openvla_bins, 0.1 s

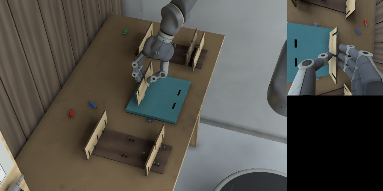R 8 -75 1570, -38 76 54, -89 -45 1, 18, tips 0 -21 176, 30 19 178, 0 20 178, -30 20 178. Base. Camera 2083, -3 -67 -74

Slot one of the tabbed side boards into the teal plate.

128 129 130 125 135 122 31 128 128 128 128 128 128 128 128 128 128 128 128 128 128 128
